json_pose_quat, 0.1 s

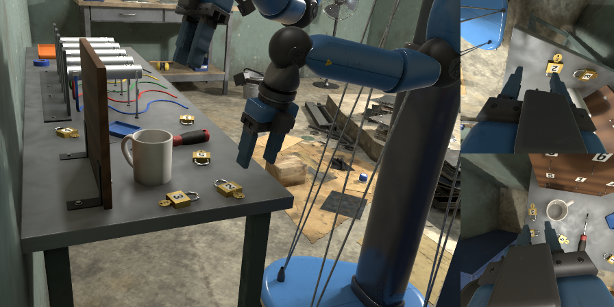R 574 105 256, 34 22 -92, 39 -92 -8, 31. L 441 153 70, 12 -14 -98, 96 28 7, 58. Camera 780 853 408, -34 -85 -39, -94 34 7
{"right": {"position": [0.574, 0.105, 0.256], "rotation": [0.077, -0.960, -0.189, -0.191], "gripper": 0.031}, "left": {"position": [0.441, 0.153, 0.070], "rotation": [0.091, 0.602, 0.793, -0.022], "gripper": 0.058}}

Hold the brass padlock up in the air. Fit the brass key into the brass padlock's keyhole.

{"right": {"position": [0.575, 0.105, 0.256]}, "left": {"position": [0.432, 0.163, 0.108], "rotation": [0.095, 0.585, 0.804, -0.057]}}
